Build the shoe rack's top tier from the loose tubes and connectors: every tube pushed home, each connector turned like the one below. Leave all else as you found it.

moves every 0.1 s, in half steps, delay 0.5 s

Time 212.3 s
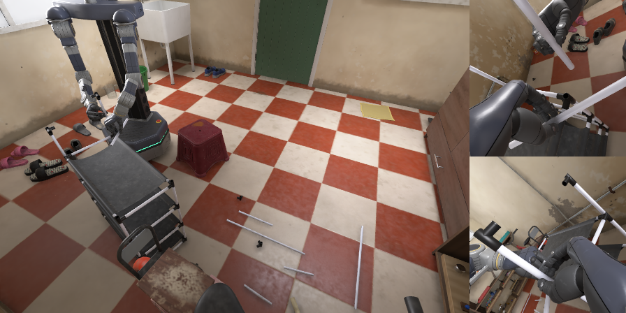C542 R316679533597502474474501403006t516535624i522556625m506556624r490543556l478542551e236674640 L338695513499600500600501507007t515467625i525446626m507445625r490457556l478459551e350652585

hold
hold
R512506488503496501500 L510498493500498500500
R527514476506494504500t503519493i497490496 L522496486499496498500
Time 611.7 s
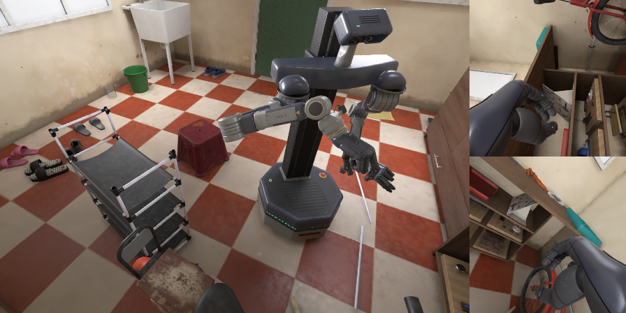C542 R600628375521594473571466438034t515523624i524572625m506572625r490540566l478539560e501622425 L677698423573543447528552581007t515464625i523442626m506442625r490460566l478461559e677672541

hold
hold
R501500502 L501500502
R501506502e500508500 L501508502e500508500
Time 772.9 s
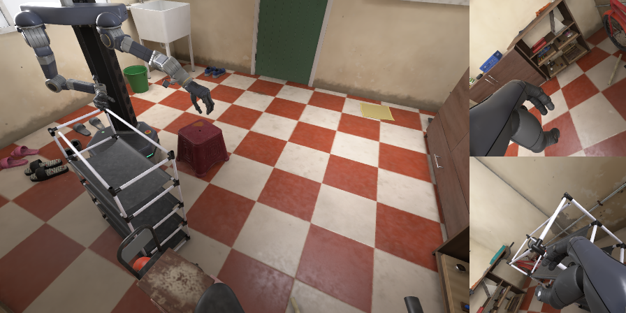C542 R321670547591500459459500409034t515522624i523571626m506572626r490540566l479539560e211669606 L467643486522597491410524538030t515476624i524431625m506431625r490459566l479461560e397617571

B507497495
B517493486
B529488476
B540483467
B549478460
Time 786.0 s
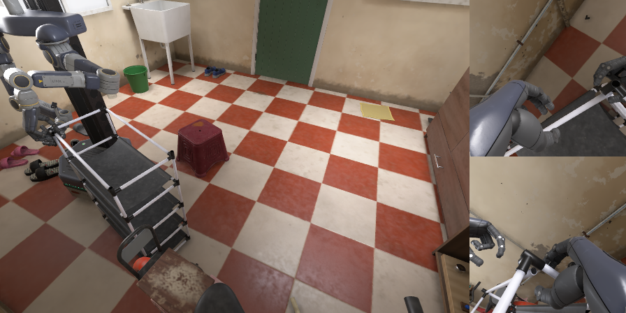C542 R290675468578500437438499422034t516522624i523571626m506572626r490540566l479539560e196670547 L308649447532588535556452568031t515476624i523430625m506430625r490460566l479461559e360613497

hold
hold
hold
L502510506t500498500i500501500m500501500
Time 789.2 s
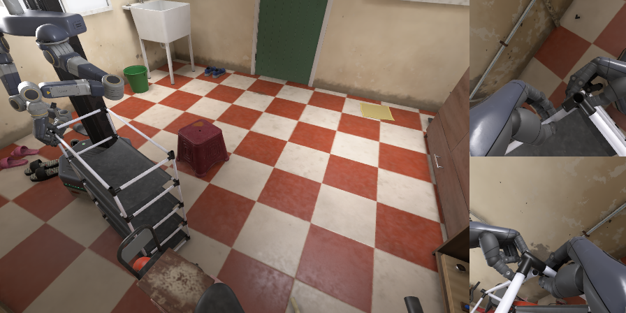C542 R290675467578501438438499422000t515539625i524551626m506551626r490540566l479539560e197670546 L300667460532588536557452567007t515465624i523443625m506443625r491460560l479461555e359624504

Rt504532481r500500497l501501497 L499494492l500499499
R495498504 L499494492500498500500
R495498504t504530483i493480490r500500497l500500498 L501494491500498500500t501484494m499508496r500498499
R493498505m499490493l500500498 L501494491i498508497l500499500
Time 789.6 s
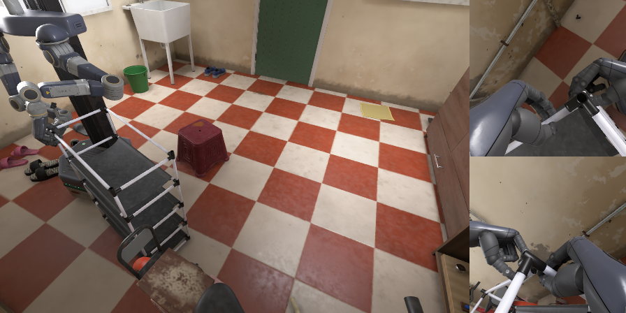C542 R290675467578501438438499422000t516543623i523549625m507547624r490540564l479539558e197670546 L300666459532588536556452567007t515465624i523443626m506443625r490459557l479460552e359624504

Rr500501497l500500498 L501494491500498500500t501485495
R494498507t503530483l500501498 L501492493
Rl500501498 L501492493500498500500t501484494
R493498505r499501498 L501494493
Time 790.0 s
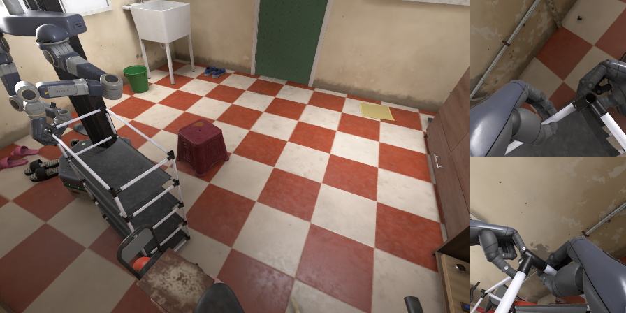C542 R289675467578501438438500422000t516545622i524549625m505542621r490540561l479540555e196670547 L300665457530588537555452568007t515465624i524443626m507443625r490459557l478459551e359622502

R493498505l500501499 L502496495
Rt503529483i493479489r499501499 L504498498500500500500t501483494i498509497
Rr500502499 Lt501482494m499509496
Lt501481493i498510496
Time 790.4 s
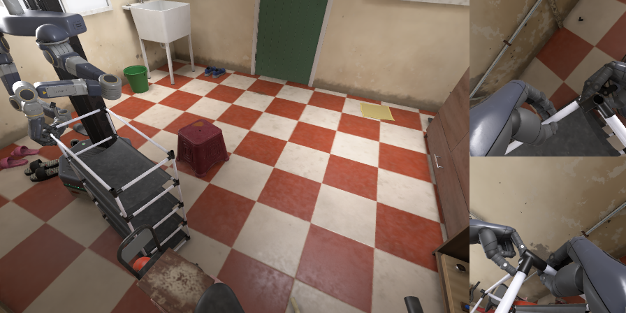C542 R289675468578501438438500422000t516545622i524550626m505541621r491541558l479540552e196670548 L299664455529588538555452568007t516465624i524443626m507443625r490457556l478458551e359622500

Rt503529484i493479489
L504498500t500482494
L506496504
L508496503498502501500
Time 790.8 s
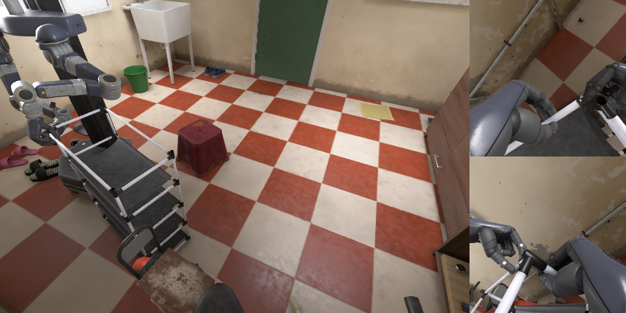C542 R289675468578501438438500422000t516545622i524550626m505540620r490542556l478541551e195670548 L299664454529588539555452568007t516465624i524443626m507443625r490457556l478458551e358621500

L508496503
L507496506
L507496506t500484494i498509497m499508496
L506496504500502500500
Rt503528484 L506496504i498508497
hold
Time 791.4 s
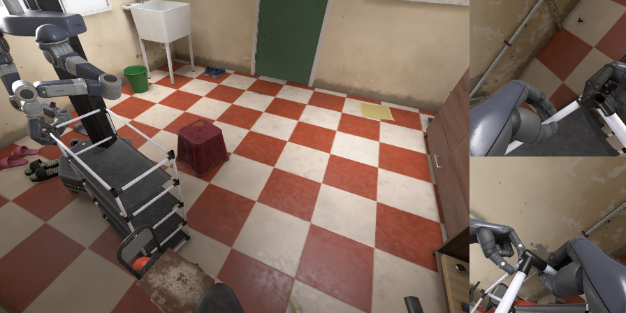C542 R289675468578501438438500422000t516545622i524549625m505540620r490543556l478542551e195670548 L300663455528588538556452568007t516465624i524443625m507443625r490457556l478458551e359622501

hold
Ri492479489 Li498509497
Rt503528485
hold
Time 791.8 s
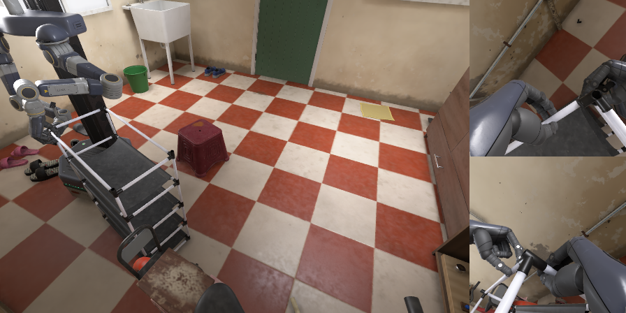C542 R289675468578501438438500422000t516545622i524549625m505539620r490543556l478542551e195670548 L301663456528588538556453568007t516465624i524443626m507443626r490457556l478458551e359622502

L503498501
R496498502 L502498504
Ri492479489
L502498504
R497498503
Rt503527485
Ri492478488
hold
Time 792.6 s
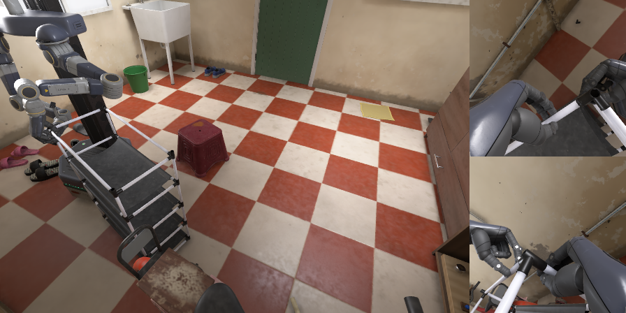C542 R289675468578501438438500422000t516545622i525549625m505539620r490543556l478542551e195670548 L301662456528588538557453567007t516465624i524443626m506443626r490457556l478458551e360622502

hold
L500500500
L497500499
R498498501 L498498501
L499498503
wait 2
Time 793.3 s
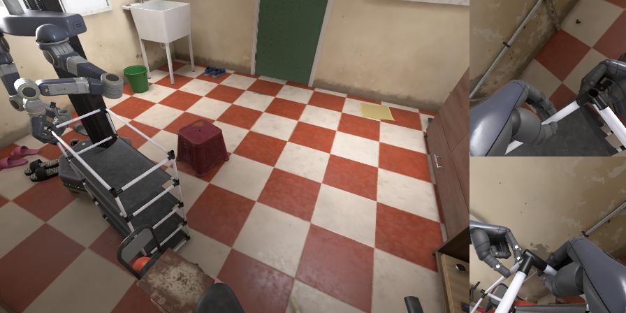C542 R289675468578501438438500422000t516546622i524549625m505539620r490543556l478542551e195670548 L301662457528588538557453567007t515465624i524443626m506443625r490457556l478458551e360622502

hold
L499500503
Rt503527486i492478488
R499498503 L497498503
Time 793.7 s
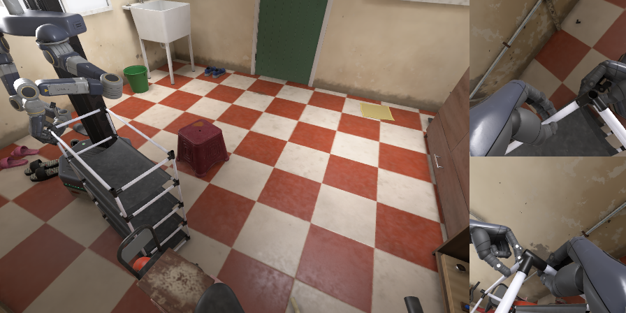C542 R289675468578501438438500422000t516546622i524549625m505539620r490543556l478542551e196670547 L300662457528588538557453567007t515465624i524443626m506443625r490457556l478458551e359622502

L497498503
R500500500
L498500505
R500498500 L496500506
R500498500t503526486
hold
L497498503
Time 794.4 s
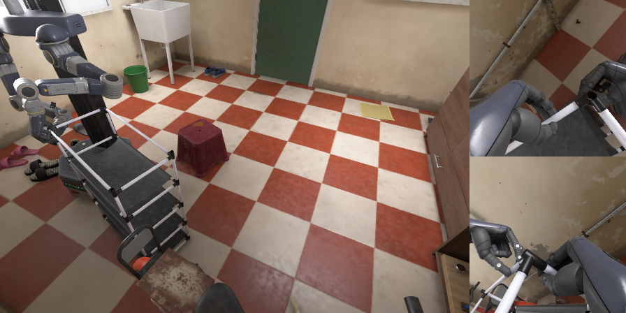C542 R289675468578501437437500422000t516546622i524549625m505539620r490543556l478542551e196670547 L300662457529588538557452567007t515465624i524443626m506443625r490457556l478458551e359622502

hold
hold
Rt502520490i494483491m499495496 Lt501487496i499507498m500506498
Rt501507498i498494498m500498499 Lt500496499i500502499m500502499
Rt500499500i500501500m500501500 Lt500501500i500499500m500499500
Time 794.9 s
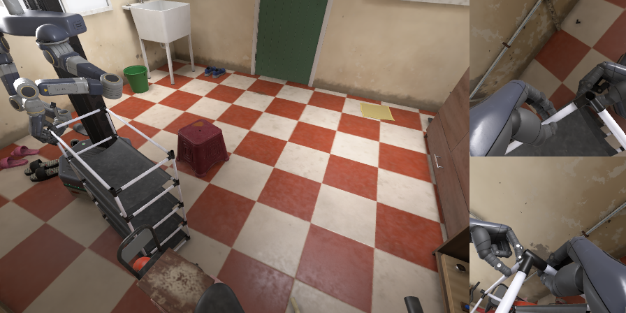C542 R289675467578501437437500422000t516546622i524549625m505539620r490543556l478542551e196670547 L300662457529588538557452567007t514465624i524443626m506443625r490457556l478458551e359622502

Rt500498500i500502500m500502500 Lt500502500i500498500m500498500
Rt499497500i500504500m500504500 Lt500503500i500497500m500497500
R501500502t499497499i500503499m500505500 Lt500504500i500495500m500496500
Rt499485501i500515498m500520504r500498504l500499501 Lt501509500i500490500m500491500r500500503l501502502
Rt498476501i500519498m501525505l500498505 Lt501506500r500501504l500501503
Rt498481502i500516499m501522505r500498507l500499504 Lr500502507l501502506
Rt499493501i499507501m501513503r500500504l500499503 Ll500501504
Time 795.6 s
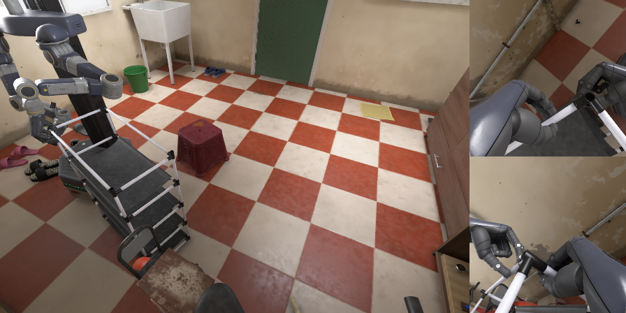C542 R289675467578501437437500422000t516543623i525551626m505540619r490543556l478542551e196670547 L300662458529588538557452567011t514468624i524441626m506441626r490457556l478458551e359622502

Rt500500501r500500502l500500502 Lr500500503
Rm500503501r500500502 Lr500500502l500500502
Rm500502500l501500502 Lr500500502
Rr500500502
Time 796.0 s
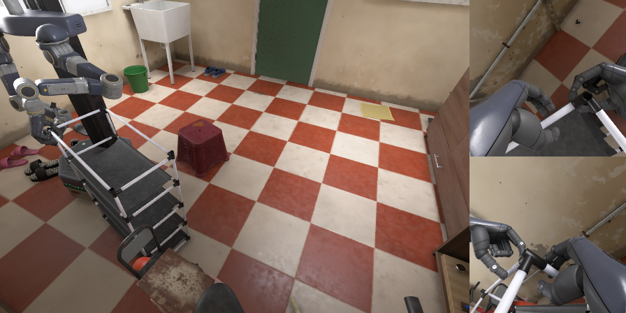C542 R289675467578501438438499422012t516532623i525563625m505556622r490542558l478540553e196670547 L300662458529588538557452567026t515474624i524433626m506434626r490458558l478459553e359622502

Rr500500502l501500502 Lr500500502l501500501
Rl500500502 Lr500501501
L498496501l500500501
Rr500499501 L494486496
R497498503 L494472487
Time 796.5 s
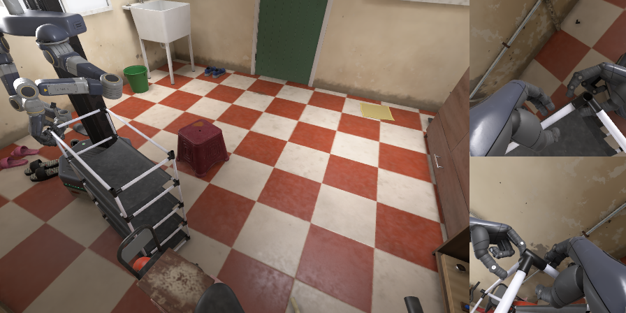C542 R289675467578501438438499422030t515524624i524570626m506569625r490541564l478540557e196670547 L300662458529588538557452567029t515475624i524431626m506432626r490459564l478460558e359622502

R486498513 L509456470
R473498523 L526448454500498500500
R466492528 L543456447493486499500e508466494
R466486528 L554470449486474497500
R467476529497500497500 L562482452481470497500
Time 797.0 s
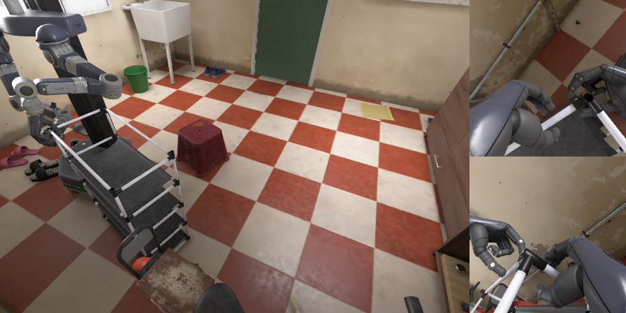C542 R289675467578501438438499422030t515524625i524570626m506570625r490540566l478540559e196670547 L299660457529588538557452567029t515475624i524431626m506432626r490460566l478461559e359621501

R469466529496500495500 L567490454481468497500
R467456529496500495500 L567494454481468497500
R469452529493500499500 L567494454481468497500e509498520
R479468518479502511500 L567492454481468497500e510492519
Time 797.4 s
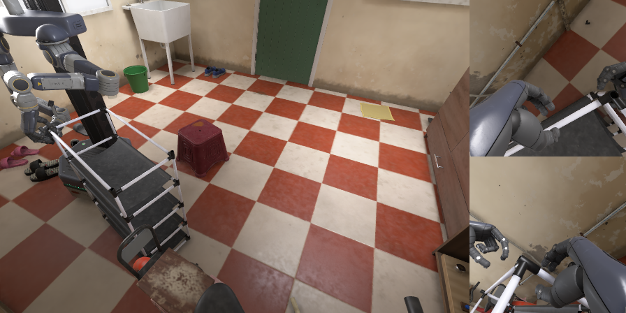C542 R284674472578501438438500422030t515524625i524570626m506570625r490540566l478540559e192671554 L306651446526589537552454573029t515475624i524431626m506432626r490460566l478460559e359615497

R494490507462502527500 L567492454481468497500
R500500500446502542500 L567494454481468497500
R500498500435502552500 L567494454481468497500
R499498503430502556500 L565494455483468496500
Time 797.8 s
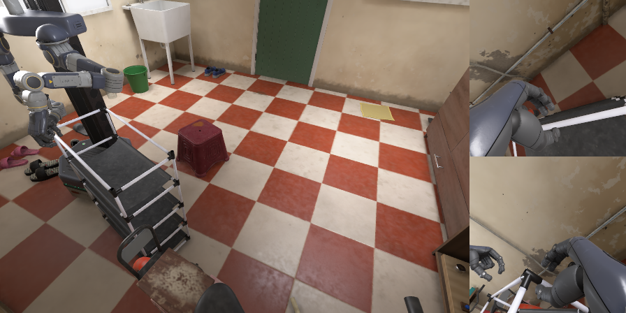C542 R277666478578498438438499422030t515524625i524570626m506570625r490540566l478540559e188671566 L320649435520593530531465588029t515475624i524431626m506432626r490460566l478460559e362615502

R500498504429504557500 L566494456483470496500e500498500
R502500504429504557500 L565492455481470497500e499498498
R502500504430502556500 L565492455481468497500e498500494
R501498502430502556500 L564494455481468497500e496500491
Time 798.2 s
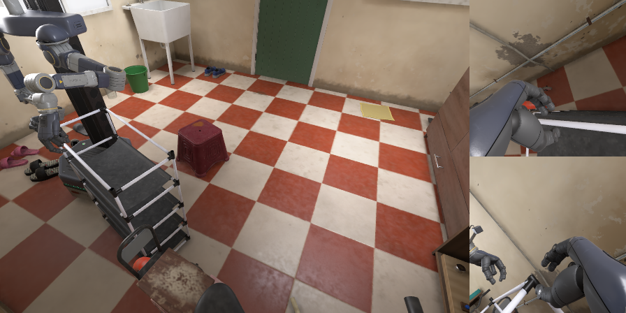C542 R275664479578497437442460429030t515524625i524570626m506570625r490540566l478540559e187670569 L336648425515596522508477597029t515475624i524431626m506432626r490460566l478460559e363614506

R499498503430502556500 L565492455481468497500e494500487
R500498504429502557500 L565492455481468497500e493500483
R502500504429502559500 L565494455481468497500e491500480
R501500502431502558500 L565494455481468495500e490498476
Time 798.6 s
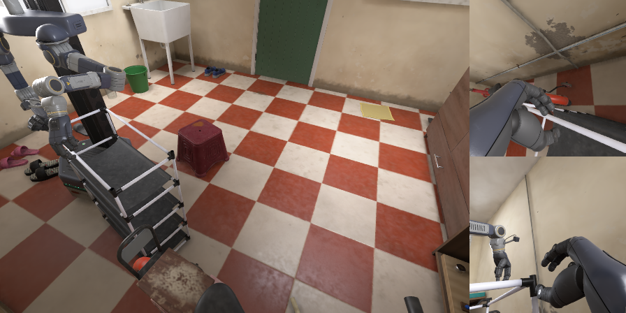C542 R275664479578496437469411467030t515524625i524570626m506570625r490540566l478540559e188670567 L351647414512598513484489598029t515475624i524431626m506432626r490460566l478460559e363614505

R501500502430502556500 L565494455481468495500e488494472
R499500503430502556500 L564496455481470497500
R499500503431504558500 L561500454483470496500
R499500503431504558500 L559504455483472496500
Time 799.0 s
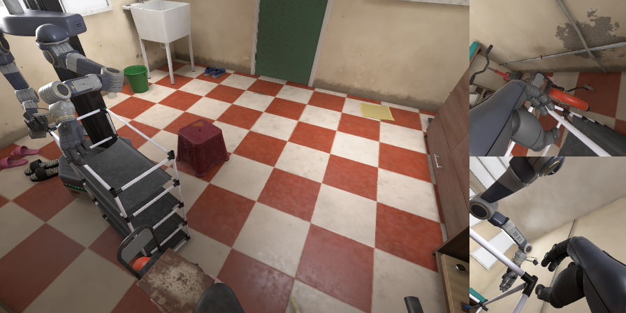C542 R275663479578496437510402519030t515524625i524570626m506570625r490540566l478540559e191671565 L365646403512599503460502592029t515475624i524431626m506432626r490460566l478460559e362614502

R501500502432502555500 L557508456486476497500
R501500502442502549500 L559514455486478497500i500501500
R499500503455502537500 L553514456488478497500
R499498503476500519500 L530508474493486499500
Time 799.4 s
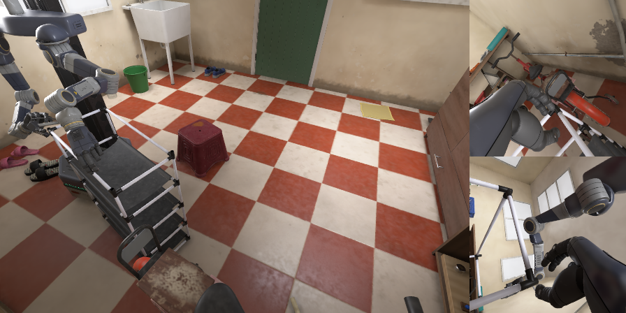C542 R275663479578496438542431558030t515524625i524570626m506570625r490540566l478540559e192671562 L378646394514599494442513581029t515475624i524431626m506432626r490460566l478460559e359613496

R499498503492500508500 L508500492
R499498503
hold
L497498503499500498500
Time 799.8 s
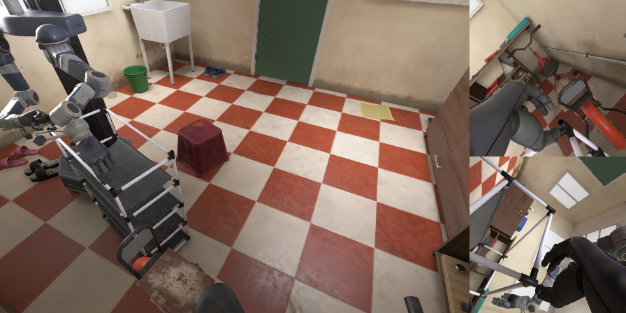C542 R275664479578496438562492578030t515524625i524570626m506570625r490540566l478540559e193671560 L394649382518597486427523564028t515475624i524431626m506432626r490460566l478460559e353612486

hold
Lt514518500i497501500m498501500
L499498503t513527501
Lt513525500
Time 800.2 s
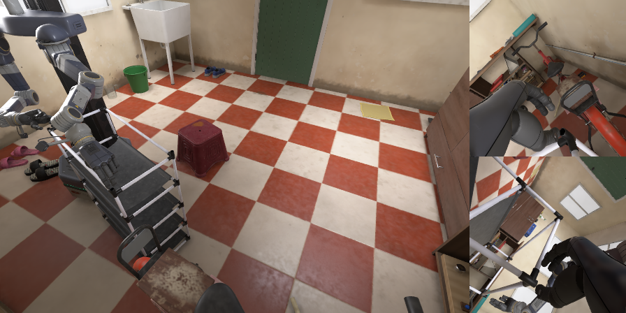C542 R275663479578496438562502578030t515524625i524570626m506570625r490540566l478540559e193671560 L396649380519597485424524561028t515475624i524432626m506432626r490460566l478460559e350611481

Lt513518498
Lt514510497
Lt514506497
Lt515502496
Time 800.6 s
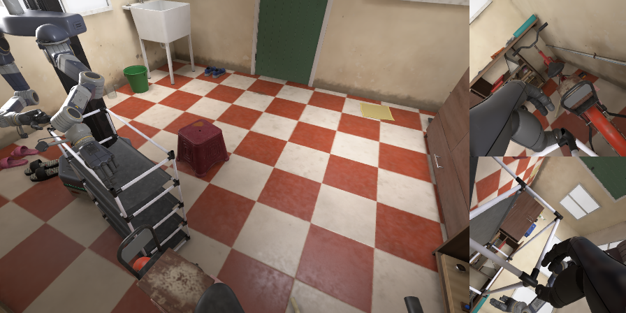C542 R275664479578496438562502578030t515524625i524570626m506570625r490540566l478540559e193671560 L396649380520597485425525561035t521483625i523432626m505432626r490460566l478460559e350611482

Lt516500495
Lt516499495
Lt514499495
Lt513499495
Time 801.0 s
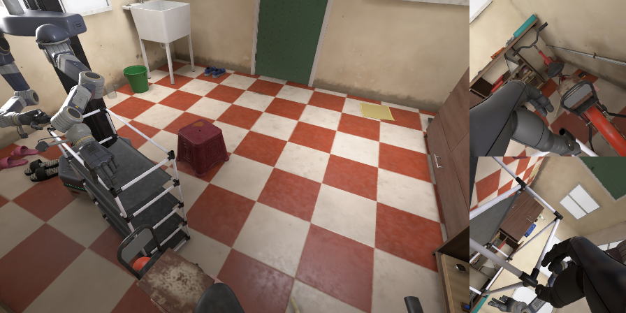C542 R275664479578496438562502578030t515524625i524570626m506570625r490540566l478540559e193671560 L396649380520597485425525561059t538507623i521433626m504433626r490460566l478460559e350611482

Lt514498494
Lt514498493
Lt514497491
Lt515497490
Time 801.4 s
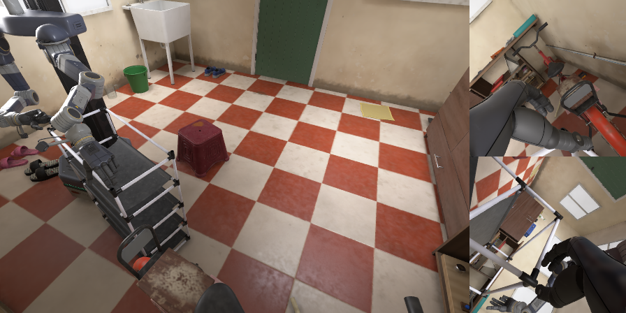C542 R275664479578496438562502578030t515524625i524570626m506570625r490540566l478540559e193671560 L396649380520597485425525561059t555507619i521433626m504433626r490460566l478460559e350611482

L497496503t513497490
Lt511497492
Lt506498495
hold
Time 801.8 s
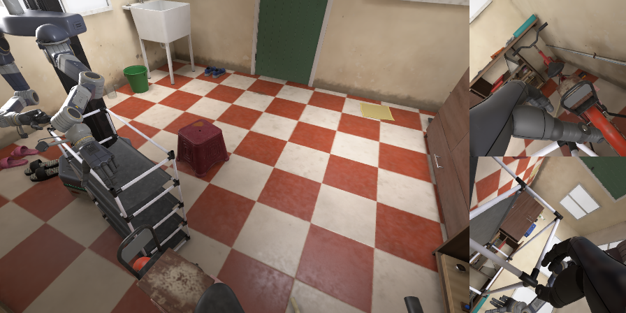C542 R275664479578496438562502578030t515524625i524570626m506570625r490540566l478540559e193671560 L396649380520597485425525561058t572506611i521433626m504433626r490460566l478460559e350611482

hold
R508500494t500509500i500491500m500492500 L499518503
R516500487503500501500t500505500i500496500m500498500 L499538503
R518500486503498503500t501516496i499492498m500493498r500500498l501500499 L497546503
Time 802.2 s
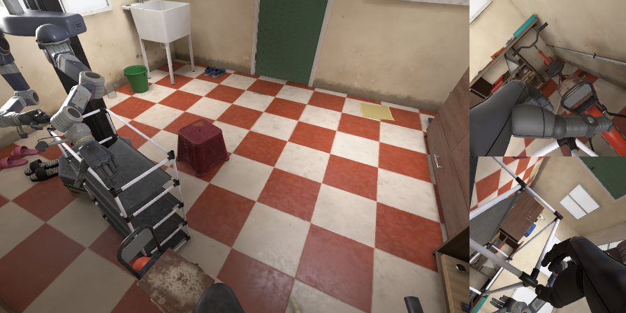C542 R275664479578496438562502578030t515524625i524570626m506570625r490540566l478540559e193671560 L396649380520597485425525561054t589502600i521433626m504433626r490460566l478460559e350611482

R516500487503498503500t500505500i500494500m500495500r499500500l500499500 L497542503
R513498490i500496500m500496500 L493538505e496512500
R511498491i501498501m500497501r500500501 L493534505
R510498493t500501499i500498499 L494532507
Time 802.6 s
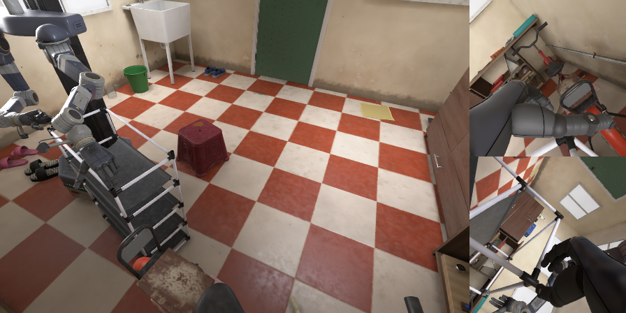C542 R276664478578496438562502578023t515528625i524566626m506566625r490540566l478540559e193671559 L396652380520597485425525561053t592501598i521433626m504433626r490460566l478460559e350612482

R508498494t501516494i499491497m500492497r500501498l501501499 L494528507
Rt500501500i500499500m500498500r500501500l501500500 L495512504
Rt500505499i500498500m500498499r500500499
Rt501508497i499496499m500496498r500500498l500500498
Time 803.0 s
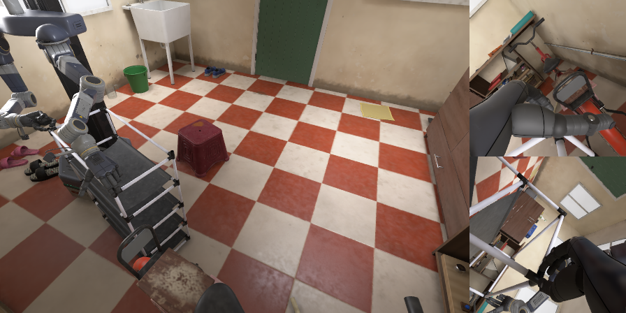C542 R280664475579499438562501579011t515535624i523560625m506561625r490540566l478539559e193671554 L395662380520597485425525561053t592501598i521433626m504433626r490460566l478460559e349616482

Rt500495502i500502501m500501501r500500501l500500501 L499498503
Rl500500501
Rr500500502
hold
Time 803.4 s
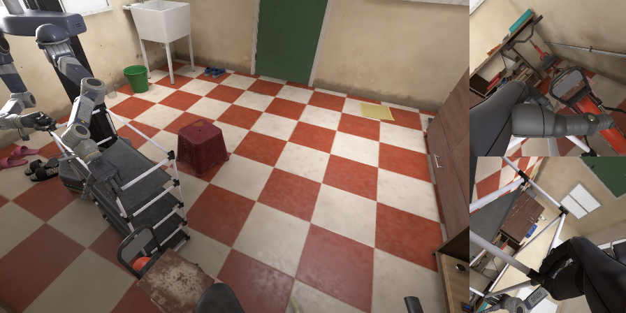C542 R282664474579499438562501579000t515542622i523555624m506556624r490541565l479539559e194670552 L395667381520597485425525561053t592501598i521433626m504433626r490460566l478460559e348618483

Rt500499500
hold
R502500499 L495496504
R504500498 L494496507
